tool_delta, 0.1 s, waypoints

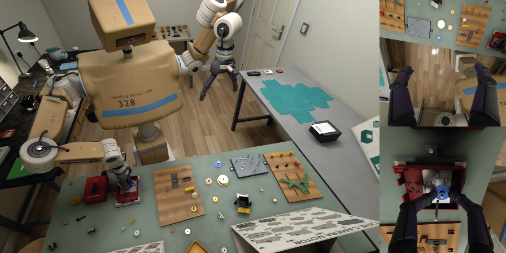R -316 850 438, 1 100 1, -17 -1 98, 20, tips 0 -19 146, 0 18 147. L 112 410 587, 0 100 0, -92 0 -39, 126, tips 0 75 146, 0 -74 147. Base. Camera 888, -1 71 70, 100 1 0

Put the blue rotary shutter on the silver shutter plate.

R500500506499501499485t500507498i500490497 L500500500500500500500 B500500500
